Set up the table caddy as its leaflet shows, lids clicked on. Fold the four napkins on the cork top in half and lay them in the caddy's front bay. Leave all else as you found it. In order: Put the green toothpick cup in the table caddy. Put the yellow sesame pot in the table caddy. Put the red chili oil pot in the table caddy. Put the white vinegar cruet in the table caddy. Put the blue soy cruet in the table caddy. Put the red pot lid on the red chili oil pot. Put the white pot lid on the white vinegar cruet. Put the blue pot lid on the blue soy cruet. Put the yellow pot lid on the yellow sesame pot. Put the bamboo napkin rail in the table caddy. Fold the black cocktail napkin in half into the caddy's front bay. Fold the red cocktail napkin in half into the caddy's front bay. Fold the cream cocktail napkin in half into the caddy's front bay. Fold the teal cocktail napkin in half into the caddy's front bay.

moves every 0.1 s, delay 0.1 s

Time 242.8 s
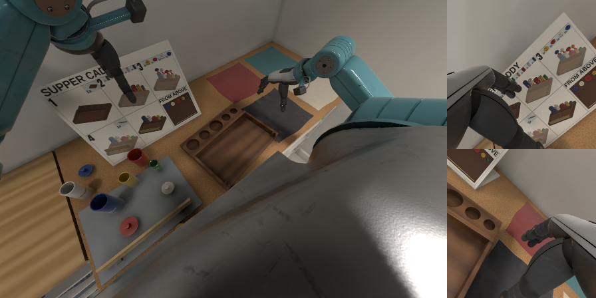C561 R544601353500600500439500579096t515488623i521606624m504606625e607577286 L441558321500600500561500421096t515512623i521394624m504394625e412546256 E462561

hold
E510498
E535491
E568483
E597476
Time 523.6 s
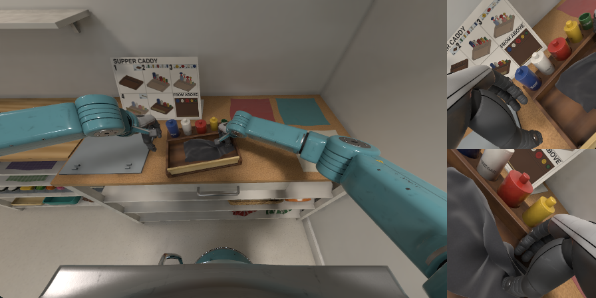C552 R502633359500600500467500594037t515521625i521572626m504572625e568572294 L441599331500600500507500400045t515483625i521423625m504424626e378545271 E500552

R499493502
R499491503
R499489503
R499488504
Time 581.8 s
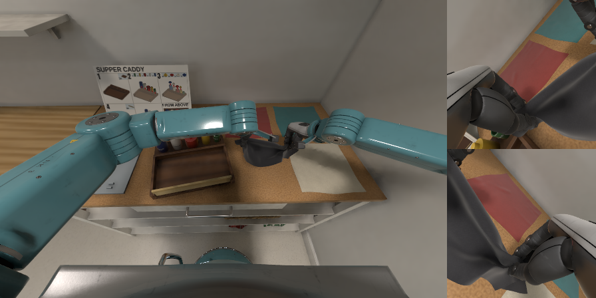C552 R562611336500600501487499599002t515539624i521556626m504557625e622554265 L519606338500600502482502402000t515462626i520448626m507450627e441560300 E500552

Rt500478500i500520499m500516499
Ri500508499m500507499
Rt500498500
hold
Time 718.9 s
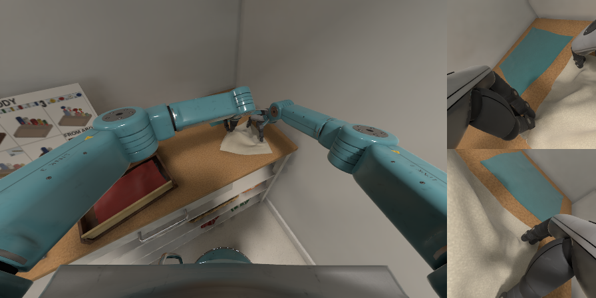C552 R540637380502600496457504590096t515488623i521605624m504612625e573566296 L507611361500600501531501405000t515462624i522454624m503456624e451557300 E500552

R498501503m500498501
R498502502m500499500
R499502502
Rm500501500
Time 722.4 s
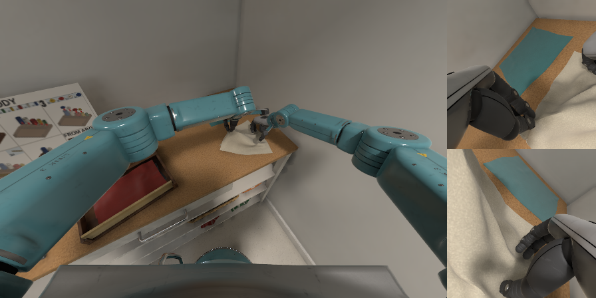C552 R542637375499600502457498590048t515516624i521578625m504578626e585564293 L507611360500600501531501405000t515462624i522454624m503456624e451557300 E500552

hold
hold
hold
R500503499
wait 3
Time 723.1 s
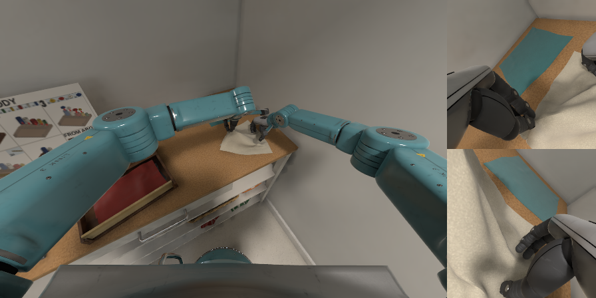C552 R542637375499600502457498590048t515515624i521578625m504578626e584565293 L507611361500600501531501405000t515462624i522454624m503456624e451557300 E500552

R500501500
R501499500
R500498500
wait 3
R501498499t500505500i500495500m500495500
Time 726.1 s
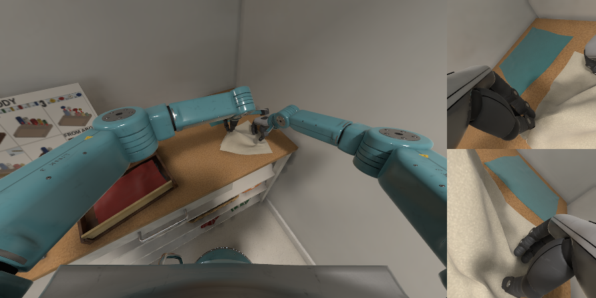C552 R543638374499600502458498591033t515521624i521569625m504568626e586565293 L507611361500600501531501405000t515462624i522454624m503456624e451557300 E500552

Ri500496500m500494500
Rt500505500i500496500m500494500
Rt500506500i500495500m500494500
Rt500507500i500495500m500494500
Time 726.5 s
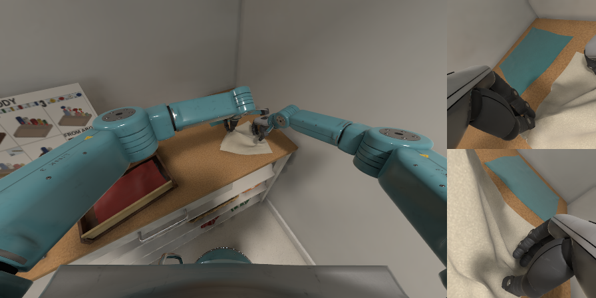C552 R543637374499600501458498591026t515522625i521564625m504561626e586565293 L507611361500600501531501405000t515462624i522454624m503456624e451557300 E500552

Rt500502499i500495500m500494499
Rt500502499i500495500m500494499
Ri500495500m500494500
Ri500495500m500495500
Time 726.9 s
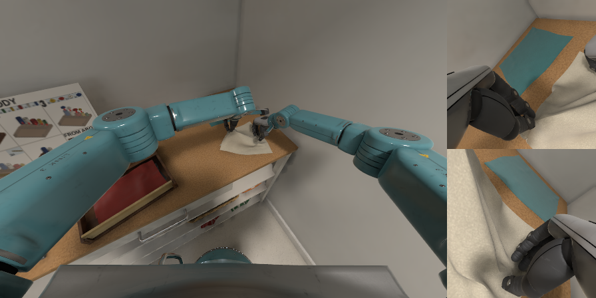C552 R543637374499600501458498591021t515521625i521559625m504555625e586565293 L507611361500600501531501405000t515462624i522454624m503456624e451557300 E500552

Ri500495500m500495500
Ri500495500m500494500
Ri500494500
Ri500494500
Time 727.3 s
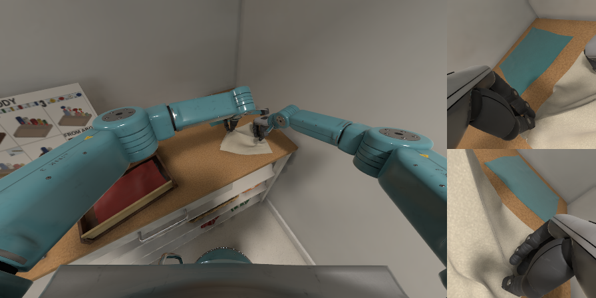C552 R543637375499600502458498591013t515523624i521552626m504548626e586565292 L507611361500600501531501405000t515462624i522454624m503456624e451557300 E500552

Ri500494498
Rt501513498i499493497m501495498
Rt502524494i498489495m501492496
Rt503531490i498487493m501490494
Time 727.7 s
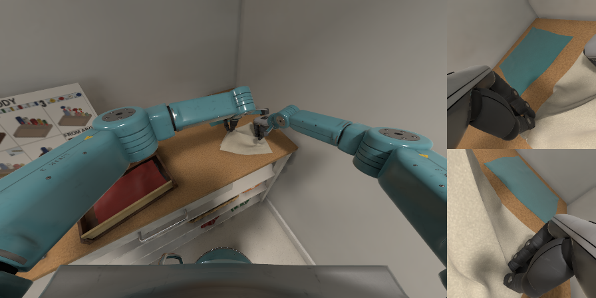C552 R543638375499600502457498590002t515527624i520542623m504546625e585565292 L507611361500600501531501405000t515462624i522454624m503456624e451557300 E500552

Rt503529489i499487493
hold
Rt503528489
Rt503528489
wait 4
Rt503528489
hold
hold
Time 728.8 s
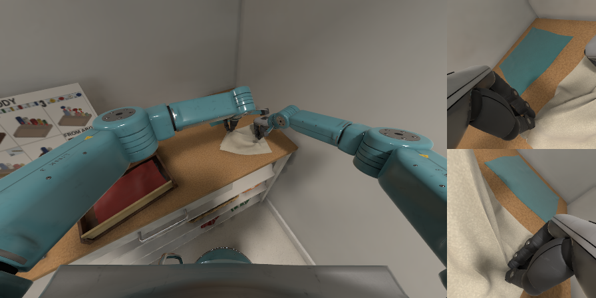C552 R543638374499600502458498591000t516531624i521544623m505543624e586565292 L507611361500600501531501405000t515462624i522454624m503456624e451557300 E500552

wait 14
R500500500
R500498500t503528490
R500495500t502527490
R500491500m500495497
R500489500
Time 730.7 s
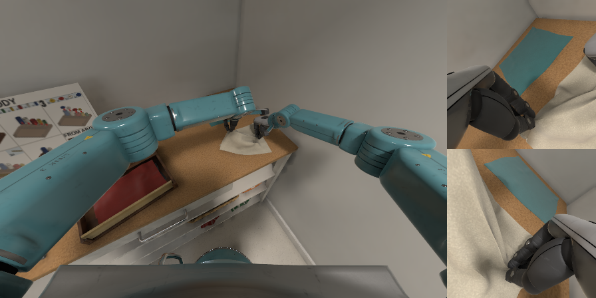C552 R543636374499600502457498590000t515532624i521545624m505543623e586564292 L507611360500600501531501405000t515462624i522454624m503456624e451557300 E500552

R500489500
R499490500i498485492
R500491500
R500493500
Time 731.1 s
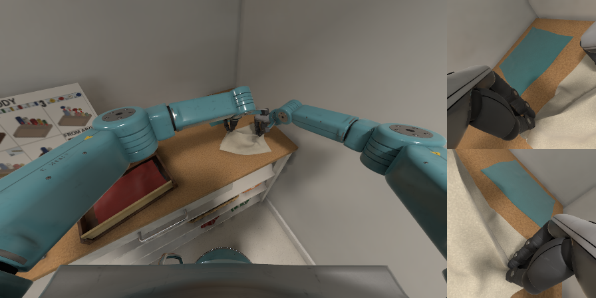C552 R543632374499600502457498590000t515532624i521545624m506543624e588562292 L507611361500600501531501405000t515462624i522454624m503456624e451557300 E500552

R500496500
R500498500
Rt503525491
hold
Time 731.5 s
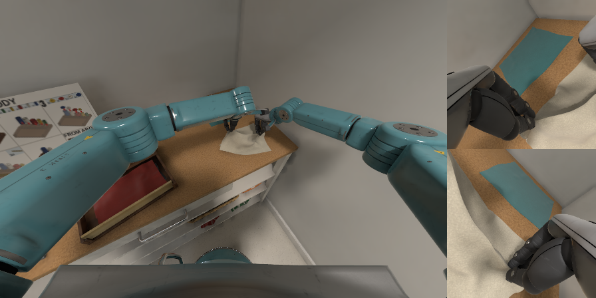C552 R543630374499600502458498591000t515532624i521545624m506543624e589561292 L507611361500600501531501405000t515462624i522454624m503456624e451557300 E500552

hold
hold
hold
hold
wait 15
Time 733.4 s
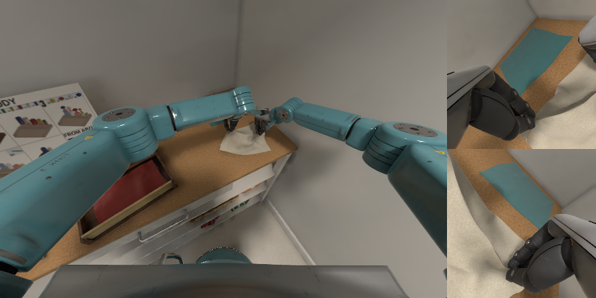C552 R543630374499600502457498590000t515533624i521546624m506544624e589561292 L507611360500600501531501405000t515462624i522454624m503456624e451557300 E500552

hold
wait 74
R500498501 L499499500
R499495501t503524491i498485492 L497499499
R498492502t503523491 L495499499500499500500
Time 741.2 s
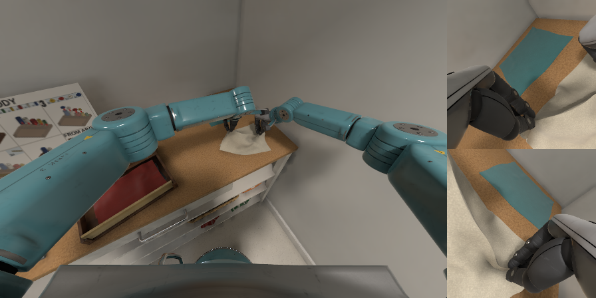C552 R542629374499600502457498590000t515533624i521546624m506544624e589561292 L507611360500600501531501405000t515462624i522454624m503456624e450557300 E500552

R497489502i498485493 L493498499
R496486503e498490504 L492497498
R496484504499499500500m499495497 L490496498500499500500
R495481504 L489495498
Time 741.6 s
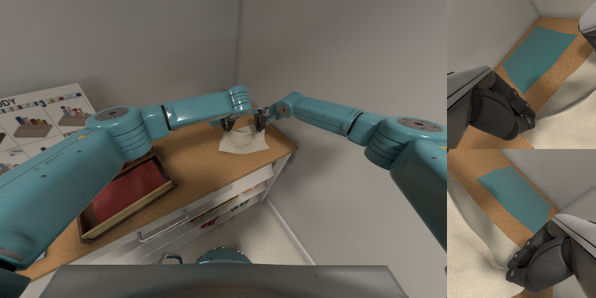C552 R541625376499600502457498590000t515532624i521545624m506543624e589559293 L504610360500600501531501405000t515462624i522454624m503456624e448557300 E500552

R494480504500499500500 L489494500
R493479505 L489493500
R493480505500499500500 L490492500500499500500
R492479505500498500500 L490491501
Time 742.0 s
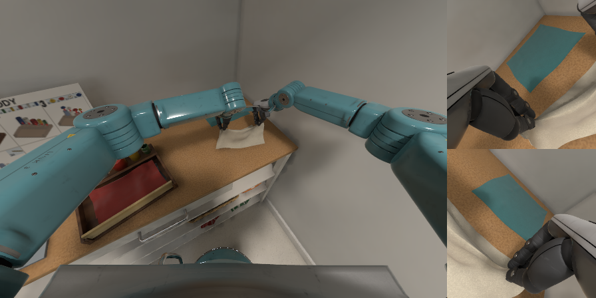C552 R539616377499600501456498590000t515532624i521545624m507543624e587555295 L499608360500600501532501405000t515462624i522454624m503456624e443556301 E500552

R492480505 L490490502
R493480506500498500500i498487493 L491490502
R493481506 L491491502500499500500
R492482505499498500500t502522492 L492492501
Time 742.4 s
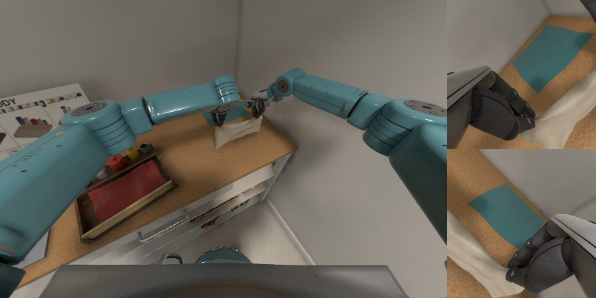C552 R536608380499600501454498589000t515533624i521545624m507544624e585551296 L495603360500600501533501406000t515462624i522454624m503456624e439555301 E500552

R493484504 L492492501e493493502
R494487503500499500500 L494493501
R496490503 L496495501
R498492503 L497497501
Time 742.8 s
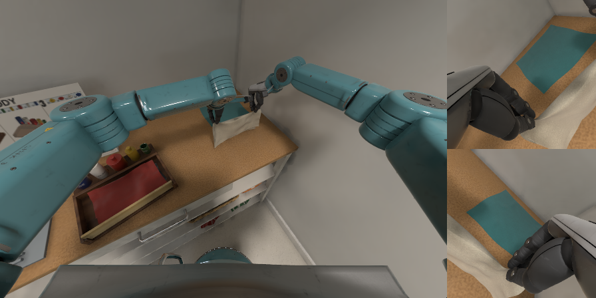C552 R533601381499600501452499588000t515533624i521545624m507544624e581548298 L492600361500600501534501406000t515462624i522454624m503456624e435552302 E500552

R498495501500499500500 L497498501
hold
hold
hold
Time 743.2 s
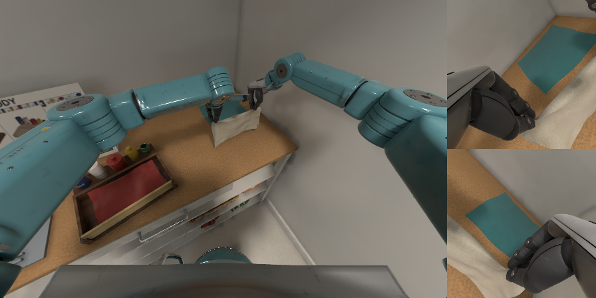C552 R532599382499600501451499587000t515533624i521545624m507544624e581547298 L491599361500600501534501406000t515462624i522454624m503456624e435552302 E500552

hold
hold
hold
hold
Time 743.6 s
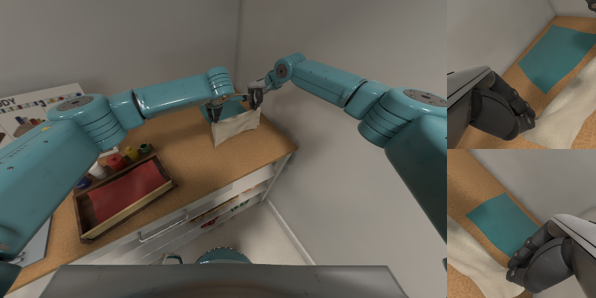C552 R532599382499600501451499587000t515533624i521545624m507544624e581547298 L491599361500600501534501406000t515462624i522454624m503456624e435552302 E500552

hold
hold
hold
hold
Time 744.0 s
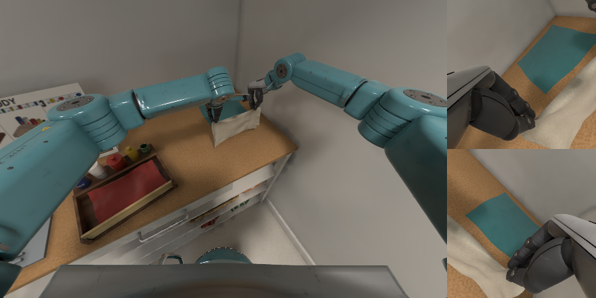C552 R532599382499600501451499587000t515533624i521545624m507544624e581547298 L491599361500600501534501406000t515462624i522454624m503456624e435552302 E500552

hold
hold
R499497499 L499497499
R498494498 L497494498
R496489496500501499500e502490500 L495489498500501500500
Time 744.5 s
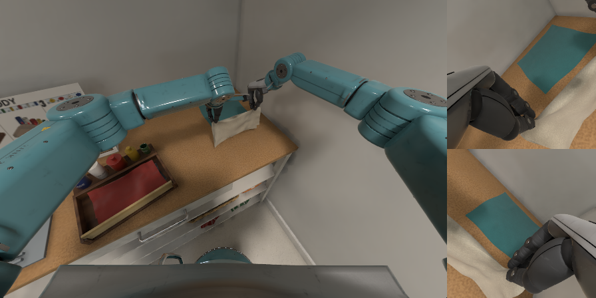C552 R532599381499600501451499587000t515533624i521545624m507544624e581547298 L491599361500600501534501406000t515462624i522454624m503456624e434551302 E500552

R495485495e503487500 L494485498500503500500
R494481493500501500500 L492481497500504500500
R492478492500502500500 L490478495500504500500
R491475491 L489475495499504500500
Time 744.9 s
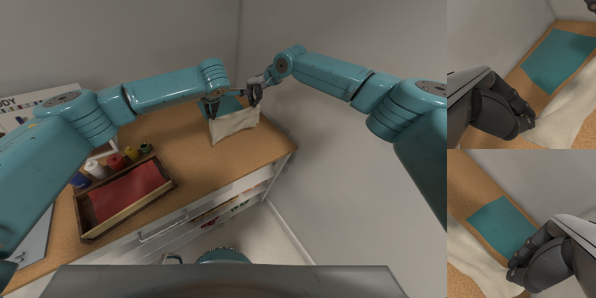C552 R530593380500600501452499588000t515533624i521545624m507544624e582543298 L489593360500600501530501405000t515462624i522454624m503456624e431549302 E500552

R491474491500501500500 L489474495500504500500
R492475491 L489476495500504500500
R492477491500502500500 L490478496500503500500
R493481493 L492481497499503500500e490488498
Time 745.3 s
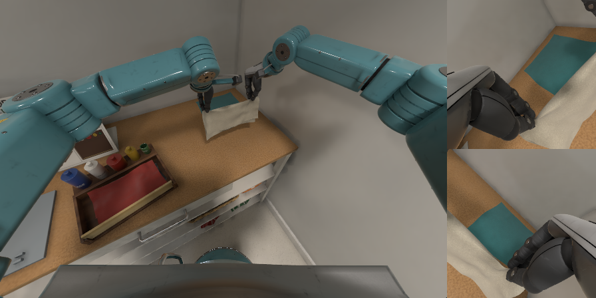C552 R526582376500600501454499589000t515533624i521545624m507544624e584537298 L484582358500600501525501403000t515462624i522454624m503456624e424545301 E500552

R495486495 L493485497e493489499
R496490496 L496490498500502500500
R498494497499501500500 L497494499
R499497499
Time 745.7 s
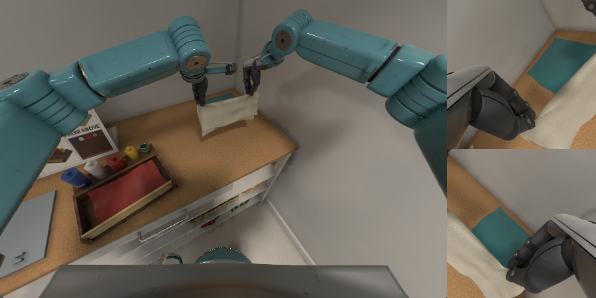C552 R524576373500600501456499590000t515533624i521545624m507544624e584534298 L481576356500600501521501402000t515462624i522454624m503456624e421541301 E500552

hold
L500500500
hold
hold
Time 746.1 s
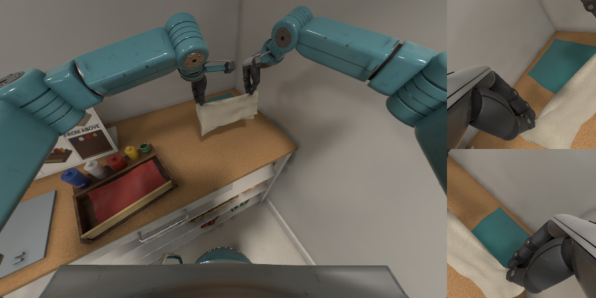C552 R524575373500600501456499590000t515533624i521545624m507544624e583533298 L481575356500600501521501402000t515462624i522454624m503456624e420540301 E500552

hold
hold
hold
B498502506
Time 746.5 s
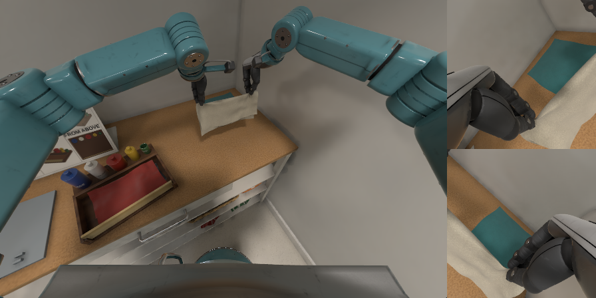C552 R524575373500600501456500590000t515533624i521545624m507544624e583533298 L481575356500600501521501402000t515462624i522454624m503456624e420540301 E500552

B493505519
B487508533
B482510546
B478513557
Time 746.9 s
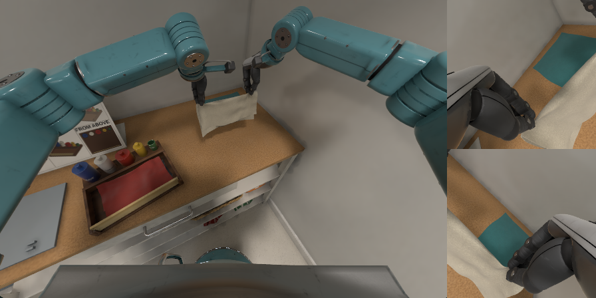C552 R524575373500600500456500590000t515533624i521545624m507544624e581533298 L481575356500600501521501402000t515462624i522454624m503456624e417540297 E500552

R500499500 B475514565
B474515568
B474515569
B475515566
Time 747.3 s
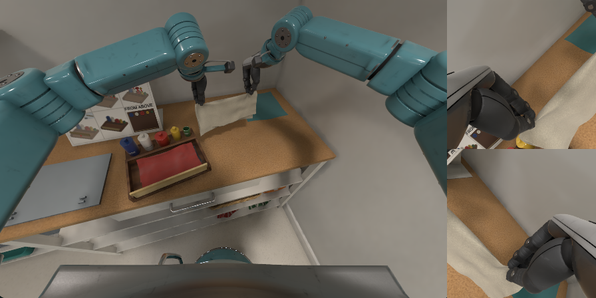C552 R524575373500600500456500590000t515533624i521545624m507544624e583533298 L481575356500600501521501402000t515462624i522454624m503456624e420540300 E500552

B477513559
B481511549
B486509538
B491505524
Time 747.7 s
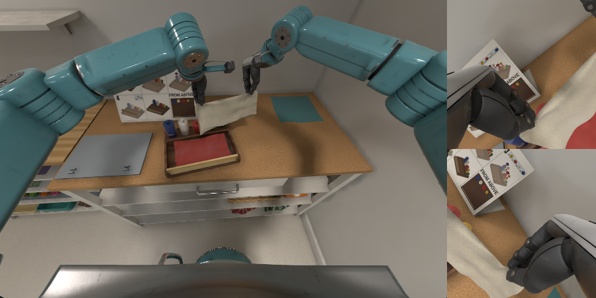C552 R524575373500600500456500590000t515533624i521545624m507544624e584533298 L481575356501600501521501402000t515461624i522454624m503456624e420540301 E500552

B497502509
hold
hold
hold
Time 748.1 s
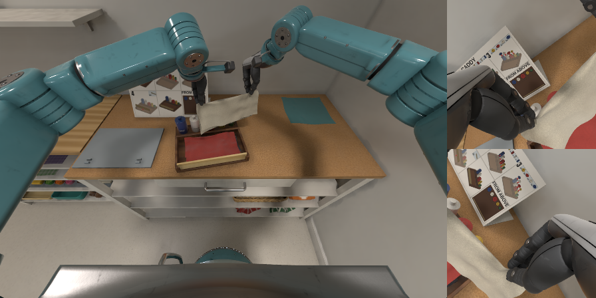C552 R524575373500600501457500590000t515533624i521545624m507544624e583533298 L481575356500600501521501402000t515461624i522454624m503456624e420540301 E500552

hold
hold
hold
hold
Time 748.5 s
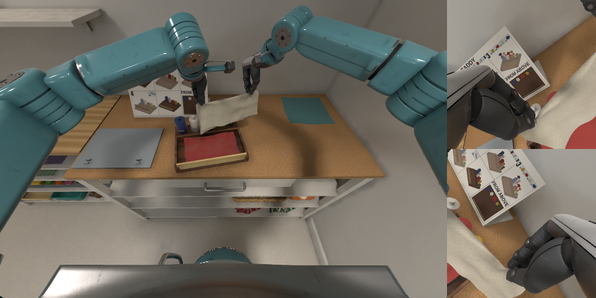C552 R524575373500600501456499590000t515533624i521545624m507544624e583533298 L481575356500600501521501402000t515461624i522454624m503456624e420540301 E500552

hold
hold
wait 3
R499501498 L499501499
R498502495 L497502497
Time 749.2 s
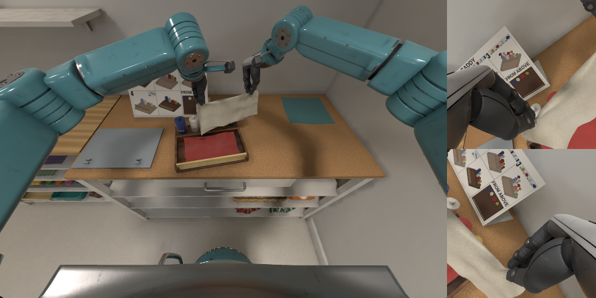C552 R524575373500600501456500590000t515533624i521545624m507544624e583533298 L481575356500600501521501402000t515461624i522454624m503456624e420540301 E500552

R496503492 L495503495500501500500
R495504490500501500500 L493504493
R493506487 L491505491500501500500
R492507484500501500500 L490506489500502500500
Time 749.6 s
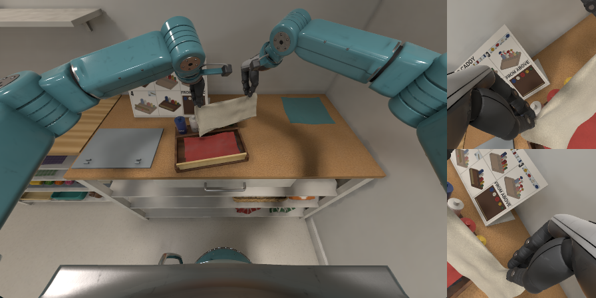C552 R522576370500600501457499590000t515533624i521545624m507544624e585534297 L479576354500600501520501402000t515461624i522454624m503456624e417541300 E500552

R491508481 L489507488
R491509480499501500500 L488508487499502500500
R491510480 L488509487499502500500
R490511481500501500500 L488510488499502500500
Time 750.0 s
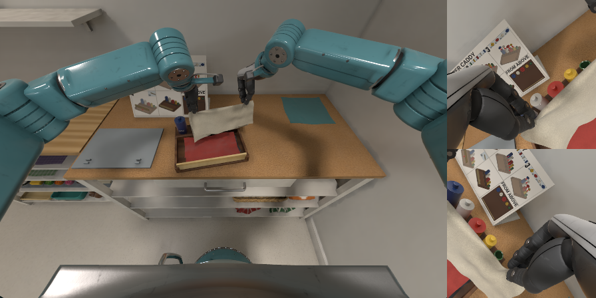C552 R518580362500600501458499591000t515533624i521545624m507544624e587535296 L474579349500600501517501402000t515461624i522454624m503456624e411544297 E500552

R490512481500501500500 L489511488
R491512481500501500500e502501499 L489512488500501500500
R492513482500501500500 L489512489500502501500
R492513483 L490512489
